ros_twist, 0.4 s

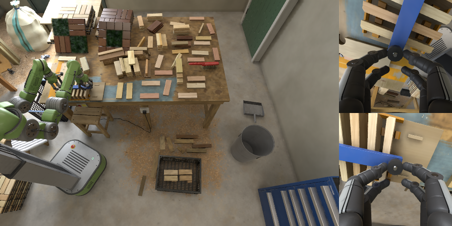R 578 4 854, 0 0 -100, 68 -73 0, 25, tips 18 -21 147, 18 20 147, -18 19 147, -18 -20 146. L 475 207 853, 0 0 -100, -67 -74 0, 25, tips 19 20 147, 18 -22 147, -18 -19 147, -18 20 146. Base. Camera 127 -971 2091, 40 20 -89, 47 -88 2

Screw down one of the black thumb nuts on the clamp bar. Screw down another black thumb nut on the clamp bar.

right_twist: {linear: {x: 0.002, y: -0.001, z: -0.001}, angular: {x: -0.01, y: 0.01, z: 0.18}}
right_gripper: {position: 0.007}
right_thumb: {thumb_x: 0.000, thumb_y: 0.037, thumb_z: -0.014}
right_index: {index_x: 0.000, index_y: -0.051, index_z: -0.021}
right_middle: {middle_x: 0.000, middle_y: -0.048, middle_z: -0.019}
right_ring: {ring_x: 0.000, ring_y: 0.047, ring_z: -0.016}
left_twist: {linear: {x: -0.002, y: -0.002, z: 0.000}, angular: {x: 0.00, y: 0.00, z: 0.17}}
left_gripper: {position: 0.007}
left_thumb: {thumb_x: 0.000, thumb_y: -0.034, thumb_z: -0.014}
left_index: {index_x: 0.000, index_y: 0.047, index_z: -0.022}
left_middle: {middle_x: 0.000, middle_y: 0.045, middle_z: -0.019}
left_ring: {ring_x: 0.000, ring_y: -0.044, ring_z: -0.018}
cmd_vel: {linear: {x: 0.000, y: 0.000}, angular: {z: 0.000}}
